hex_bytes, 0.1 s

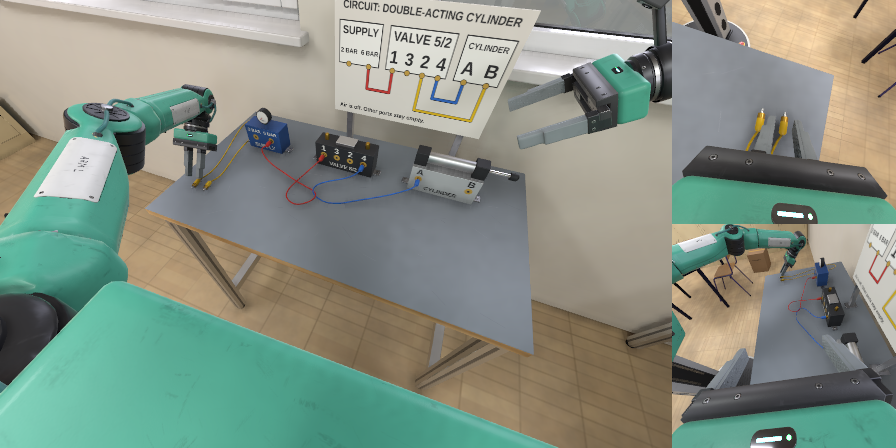R 294 227 388, -80 57 22, 29 4 96, 110. L -429 531 613, -16 76 -63, -97 0 24, 26. Base. Camera 570, 0 79 62, 100 0 0

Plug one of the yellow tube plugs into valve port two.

8047FE8038008008000007DC807842800800800C41800800800
